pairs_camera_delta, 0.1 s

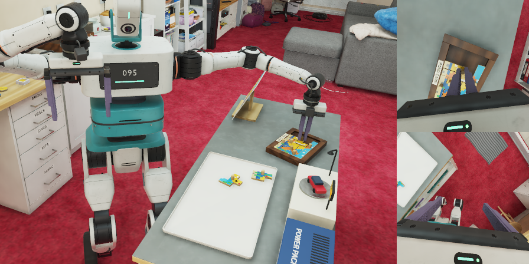R -319 -51 1006, -7 86 50, -96 8 -27, 128. L 452 23 1595, -7 87 49, 98 15 -13, 12. Base. Camera 825, 7 -86 -50

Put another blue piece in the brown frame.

R: position x=+0 y=+0 z=+0 | L: position x=-1 y=+3 z=+1 grip=-12 | base forward=+0 left=+0 turn_left=+0.0
